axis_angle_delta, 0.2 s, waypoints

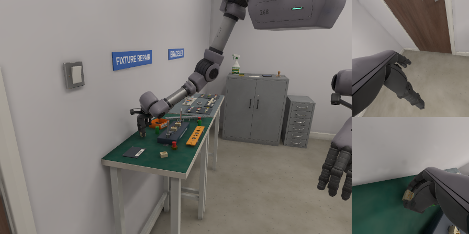R 361 -526 28, -1 0 -100, -29 -96 0, 25, tips 15 27 124, 22 67 126, 5 67 125, -11 40 62, -27 38 56. L 382 348 206, 0 0 -100, -100 0 0, 96, tips 15 12 123, 26 -105 124, 5 -106 125, -16 -106 122, -40 -102 103. Base. Camera 924 469 476, -59 -75 -30, -79 62 1

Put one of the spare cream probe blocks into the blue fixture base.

right position: -4.7 3.7 5.0; rotation: -0.01 0.00 1.00 18.8; gripper: 1.0; thumb: 0.2 1.7 -0.4; index: -0.1 -1.1 -0.3; middle: 0.0 -0.8 -0.3; ring: 0.0 0.1 -0.5; little: 0.0 0.1 -0.3
left position: 0.0 0.0 0.0
base: 0.0 0.0 0.0
